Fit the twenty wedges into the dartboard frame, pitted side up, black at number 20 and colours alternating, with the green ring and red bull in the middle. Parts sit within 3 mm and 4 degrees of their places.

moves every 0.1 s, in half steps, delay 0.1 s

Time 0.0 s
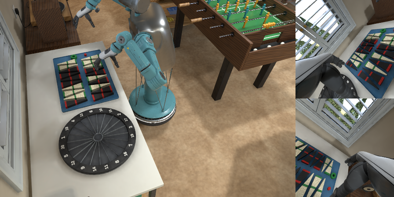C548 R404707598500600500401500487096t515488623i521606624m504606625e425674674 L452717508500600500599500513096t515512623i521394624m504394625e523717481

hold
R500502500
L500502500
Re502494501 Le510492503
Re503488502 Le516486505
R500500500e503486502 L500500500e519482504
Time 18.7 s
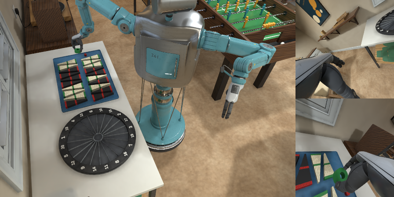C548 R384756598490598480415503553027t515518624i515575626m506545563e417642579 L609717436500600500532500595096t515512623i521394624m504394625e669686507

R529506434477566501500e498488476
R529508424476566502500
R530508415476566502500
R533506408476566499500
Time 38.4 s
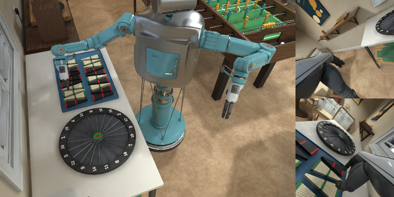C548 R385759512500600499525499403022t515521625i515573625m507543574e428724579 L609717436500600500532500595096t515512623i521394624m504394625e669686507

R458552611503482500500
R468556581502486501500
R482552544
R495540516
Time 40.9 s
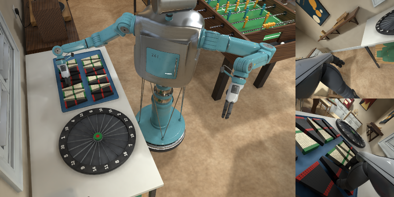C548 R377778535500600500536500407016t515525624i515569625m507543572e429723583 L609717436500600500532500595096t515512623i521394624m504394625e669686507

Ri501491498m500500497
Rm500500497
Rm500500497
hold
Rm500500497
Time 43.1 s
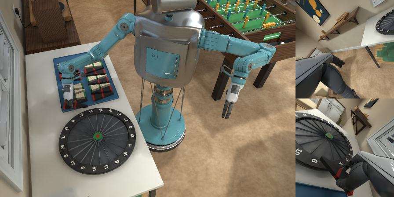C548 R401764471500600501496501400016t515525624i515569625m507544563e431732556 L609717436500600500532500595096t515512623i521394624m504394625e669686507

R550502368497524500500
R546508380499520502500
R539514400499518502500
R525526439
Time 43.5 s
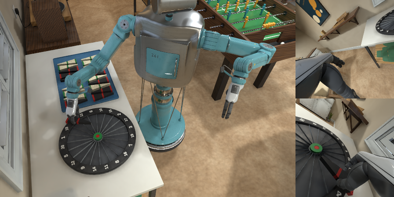C548 R411764444500600500479500402016t515525624i515569625m507544563e437733533 L609717435500600500532500595096t515512623i521394624m504394625e669686507

R512532474499504502500
R502524494
hold
R500502500500500500500
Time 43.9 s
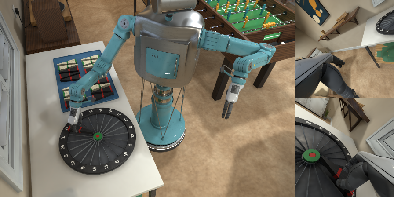C548 R415769436500600500474500403016t515525625i515569625m507544563e441733527 L609717436500600500532500595096t515512623i521394624m504394625e669686507

hold
hold
hold
R500506500502500507500
R500512500503498512500
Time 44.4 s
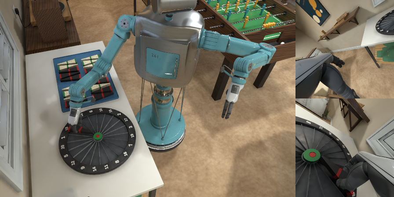C548 R414770436500600500474500403016t515525625i515569625m507544563e441733527 L609717436500600500532500595096t515512623i521394624m504394625e669686507

R503516500502498511500
R502518501501500506500
R503518500
R503514500
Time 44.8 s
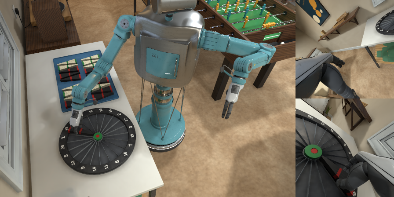C548 R414773436493600502475500403016t515525625i515569625m507544563e442734527 L609717436500600500532500595096t515512623i521394624m504394625e669686507

R500514500498500493500
R497514500497500488500
R497510500497500490500
hold
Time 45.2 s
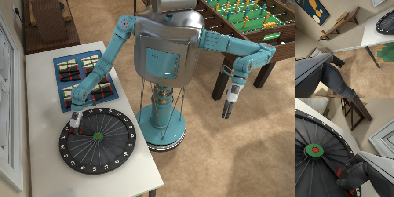C548 R415776436499600500475500403016t515525625i515569625m507544563e442734527 L609717436500600500532500595096t515512623i521394624m504394625e669686507

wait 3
Rt501505499i501495499
R500502500t501500500i500499500
Rt500499500i500501500
Rt500498500i500502500
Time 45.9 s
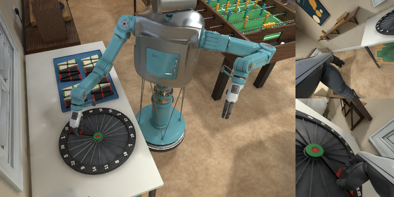C548 R415776436499600500475499403017t516525625i515570625m507544563e442734527 L609717436500600500532500595096t515512623i521394624m504394625e669686507

Rt500498500i500502500
R500498500
R500486500t500498500m500500502
R498468503m500499506
R489448524500496500500m500500506
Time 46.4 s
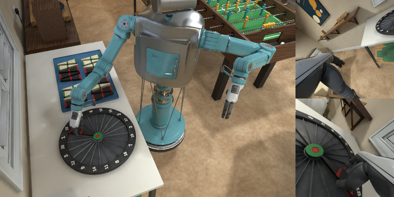C548 R415776436499600500475500403021t516522625i515572625m507544564e442734527 L609717436500600500532500595096t515512623i521394624m504394625e669686507

R479438552501492498500m500500506
R466446587501486498500m499500505
R456462614501482498500e462500596
R451474628500480500500e465496608
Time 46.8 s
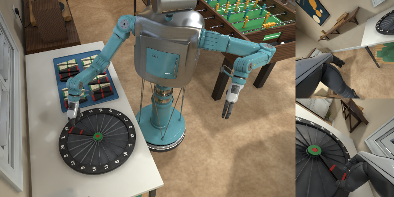C548 R411764446499600500480500402022t515521625i515572625m506544572e436733536 L609717435500600500532500595096t515512623i521394624m504394625e669686507

R451480630500480500500m500500501e469486609
R450482632501480498500m500500501e473480607
R450486629501480498500e481476600
R450492629503480500500e490476592
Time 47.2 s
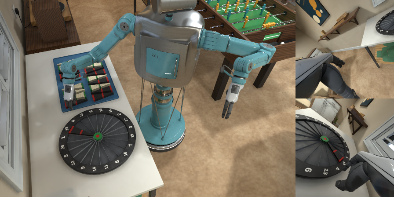C548 R401759473499600499494499400022t515521625i515572625m506543573e430732559 L609717436500600500532500595096t515512623i521394624m504394625e669686507

R450494629503480500500e498476583
R450500632501480498500e504478572
R448504631501480498500
R448510631503480500500
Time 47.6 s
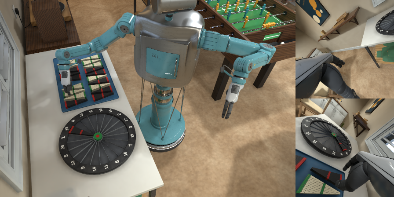C548 R391758500500600499508499400022t515521625i515573625m506543574e430727576 L609717436500600500532500595096t515512623i521394624m504394625e669686507

R450514629503480500500
R450518629500480500500
R448520631500482500500
R450524629503482500500
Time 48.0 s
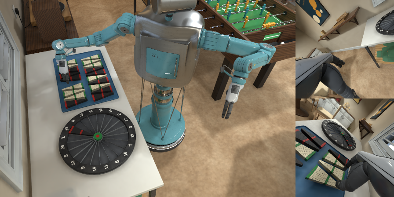C548 R381760527500600499523499403022t515521625i515573625m506543574e431722586 L609717436500600500532500595096t515512623i521394624m504394625e669686507

R453528622503482500500
R462536599502484501500
R474544573502490501500
R486544539
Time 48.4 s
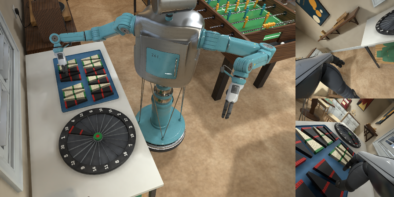C548 R371766551500600499535499406022t515521625i515573625m506543574e427716589 L609717436500600500532500595096t515512623i521394624m504394625e669686507

R494536515503498500500
R498520503
hold
R500502500
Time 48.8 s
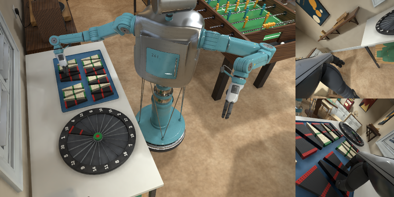C548 R370773556501600500537499407022t515521625i515573625m506543574e425715587 L609717436500600500532500595096t515512623i521394624m504394625e669686507

hold
hold
hold
R499518502
R496532502500502500500
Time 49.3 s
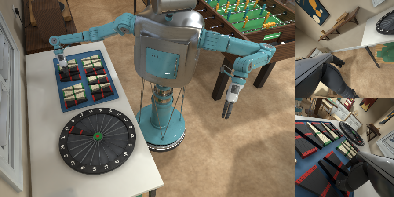C548 R369774556500600500537500407022t515521625i515573625m506543574e425715587 L609717436500600500532500595096t515512623i521394624m504394625e669686507

R496524502
R497508500
hold
hold
R500502500t500503500i500497500
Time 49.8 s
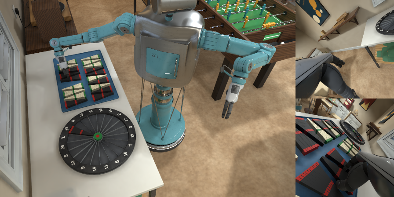C548 R369778557500600500536500407022t515521625i515573625m506543574e424716585 L609717436500600500532500595096t515512623i521394624m504394625e669686507

Rt500506500i500495500
R500502500
Rt499500500i500498500
Rt500504499i501496499
Rt500508498i501492498m500500497
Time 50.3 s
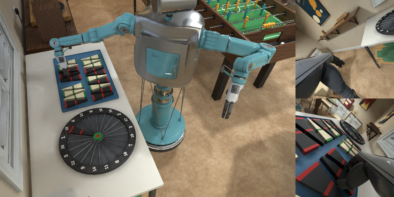C548 R369778557500600500536500407017t515524625i515570626m506543574e424716584 L609717436500600500532500595096t515512623i521394624m504394625e669686507

Rt501510498i501491498
Ri501491498m500500497
Rm500500497
R500498500m500500497
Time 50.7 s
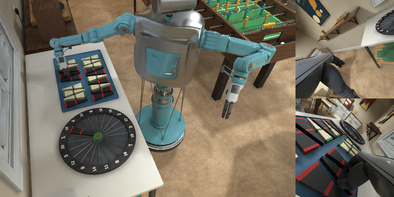C548 R369778557500600500536500407016t515525624i516569625m506543571e424716584 L609717436500600500532500595096t515512623i521394624m504394625e669686507

R500486500m500500497
R502468497
R509442484499506502500m500500497
R519426464500512500500
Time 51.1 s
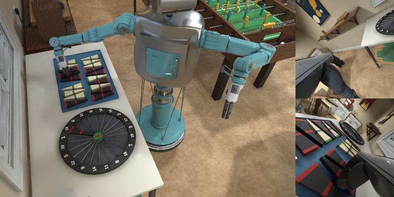C548 R369775556500600500536500407016t515525624i516569625m506543567e425715586 L609717436500600500532500595096t515512623i521394624m504394625e669686507

R539444430500524500500m500500497
R556474397500536500500
R565492381498542499500
R565496374498542499500m500501499
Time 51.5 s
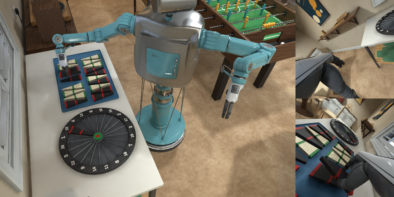C548 R376764543499600501520501402016t515525624i516569625m506543564e433721591 L609717436500600500532500595096t515512623i521394624m504394625e669686507

R567500373498542499500
R567502373497542500500
R568502374497544500500e528548451
R568500374497544500500e526548435
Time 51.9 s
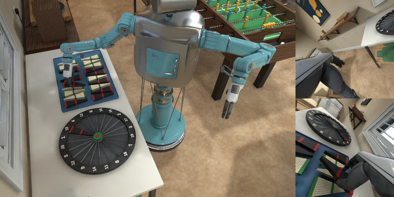C548 R390764517500600501489501401016t515525624i516569625m506544563e441730587 L609717436500600500532500595096t515512623i521394624m504394625e669686507

R567500373498542499500e524546421
R568500374498542499500e524542406
R568500374497542500500e531540394
R567498375499544502500e539534382
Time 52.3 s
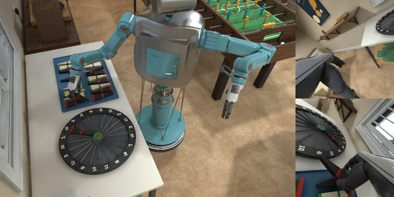C548 R404764490501600501459501409016t515525624i516569625m506544563e445740570 L609717436500600500532500595096t515512623i521394624m504394625e669686507

R566498377499544502500
R565500379499542502500
R558506391499536502500e538500394
R549514410500530500500e522490419
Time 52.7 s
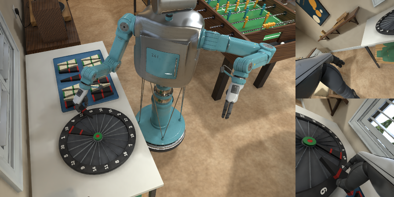C548 R417764464500600500433500426016t515525624i516569625m506544563e454745545 L609717436500600500532500595096t515512623i521394624m504394625e669686507

R528524446500520500500e511492458
R511528478e499498492
R502522497e494500508
Re495500506
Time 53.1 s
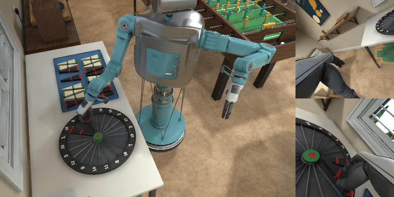C548 R424768451500600500422500437016t515525624i516569625m506544563e457744534 L609717435500600500532500595096t515512623i521394624m504394625e669686507

hold
hold
hold
hold
hold
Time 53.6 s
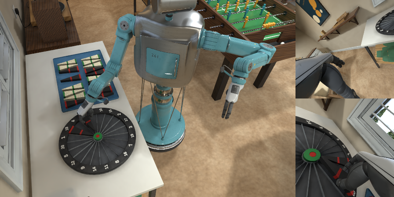C548 R424770451500600500422500437016t515525624i516569625m506544563e456744535 L609717436500600500532500595096t515512623i521394624m504394625e669686507

R498504499505500504500
R498512499508500509500
R501518498507500508500
R504520498505500504500t502509498m500501500
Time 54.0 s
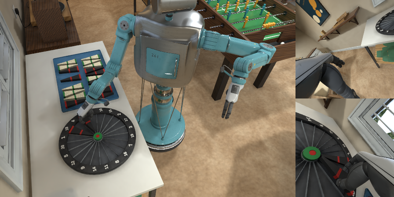C548 R424771451496600504422500437016t515525624i516569625m506544563e456744534 L609717436500600500532500595096t515512623i521394624m504394625e669686507

R501516498
R501510498498500499500
R500512500494500495500
R499516502490500493500
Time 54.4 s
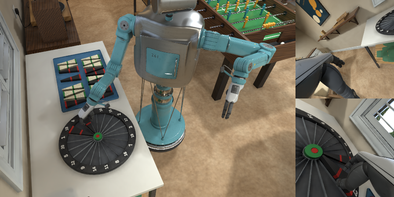C548 R424774450496600504422500437017t516526624i516569625m506545563e457744534 L609717436500600500532500595096t515512623i521394624m504394625e669686507

R499510502492500494500
R499504502
hold
hold
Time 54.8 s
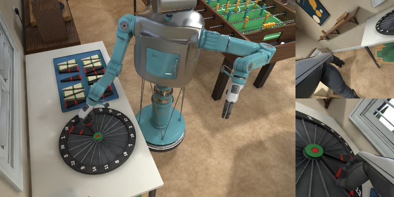C548 R424776450500600500422500437017t516526624i516569625m506545563e458745536 L609717436500600500532500595096t515512623i521394624m504394625e669686507

hold
Rt500505499i500496499
R500500500t499500500i500499500
Rt500499500i500501500
R500502500t500498500i500502500
Ri500502500
R500498500t500499500
R500484500
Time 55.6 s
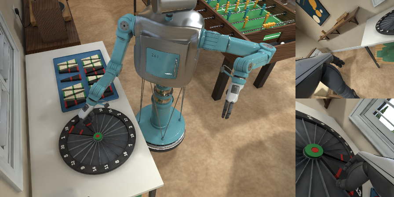C548 R424776450500600500422500437020t516523625i515571625m506545563e458745536 L609717436500600500532500595096t515512623i521394624m504394625e669686507

R498464503500498500500t500498500m500499505
R486442529500490500500m500500506
R471428563501478498500m500500506
R455432598501466498500m500500505
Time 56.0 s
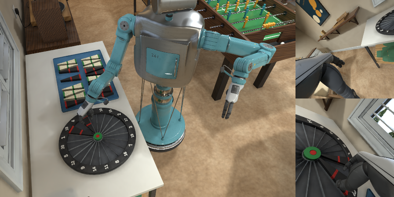C548 R423769453500600500424499435021t516522625i515572625m506545567e455744537 L609717435500600500532500595096t515512623i521394624m504394625e669686507

R445442621500456500500m500499504
R440454632500452500500m500499504
R439464634503452500500t499500500m500500502
R439474634503452500500m500500502
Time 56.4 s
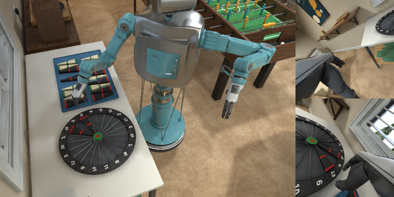C548 R413757476500600499446499416022t516521625i516572625m506544573e443741559 L609717436500600500532500595096t515512623i521394624m504394625e669686507

R440484632501452498500m500500501e486456614
R439496634500452500500e502462596
R439508634500452500500e505464578
R437522633501452498500e501464563
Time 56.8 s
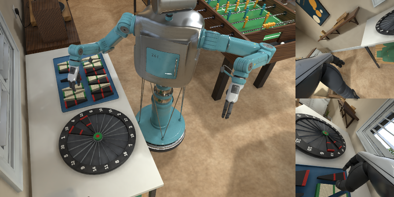C548 R401753504500600500478500402022t515521624i516572625m506544574e440732583 L609717436500600500532500595096t515512623i521394624m504394625e669686507

R437532633501452498500e494466545
R439542634500454500500
R442548626502456501500
R452554606503462500500
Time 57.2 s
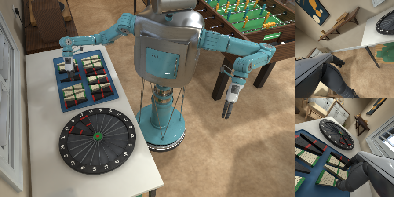C548 R388759532500600499513499401022t515521624i516572625m506544574e439725594 L609717436500600500532500595096t515512623i521394624m504394625e669686507

R463558580503472500500
R480552545502486501500
R493542517
R500524503
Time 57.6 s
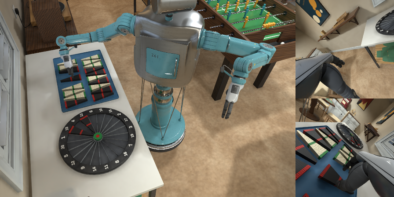C548 R380771549500600499533499406022t515521625i516572625m506544574e435721594 L609717436500600500532500595096t515512623i521394624m504394625e669686507

R500510500503500500500
hold
hold
hold
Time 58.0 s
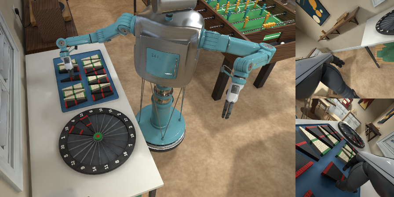C548 R380774549500600500533500406022t515521624i516572625m506544574e435721593 L609717436500600500532500595096t515512623i521394624m504394625e669686507

R501516498500496500500
R501532498500494500500
R500526500
R500510500
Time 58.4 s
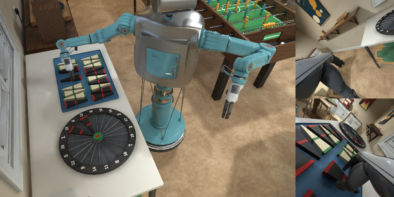C548 R380777549500600500535500406022t515521625i516572625m506544574e434722592 L609717436500600500532500595096t515512623i521394624m504394625e669686507

hold
hold
Rt500503500i499498500
Rt500506500i499495500
Ri500495500
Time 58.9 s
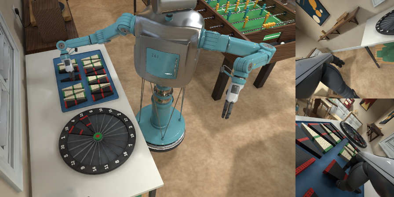C548 R380778549500600500536500407020t515523625i515572625m506544574e434722591 L609717436500600500532500595096t515512623i521394624m504394625e669686507

R500502500t500501500i500499500
Rt501504499i501496499m500500499
Rt501508498i501492498m500500497
R500500500t501509498i501491498
Rt501509498i501490498m500500497
Rm500500497
R500498500i501491498m500500497
